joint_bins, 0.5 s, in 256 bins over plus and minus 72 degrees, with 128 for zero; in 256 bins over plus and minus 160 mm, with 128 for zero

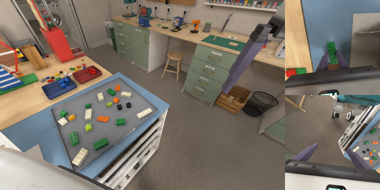R joints 109 36 -73 97 -69 115 -111, 410 -163 1188, 0 0 -100, 0 100 0, 128. L joints 65 118 -104 74 -66 60 -71, 76 745 869, 0 0 -100, -32 -95 0, 30. Torso joints 396. Base. Head 20 45. Camera 146 28 1368, 66 24 -71, 34 -94 0

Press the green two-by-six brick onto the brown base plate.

128 128 128 128 128 128 128 255 148 131 107 93 139 137 81 0 128 128 128 128 128 128
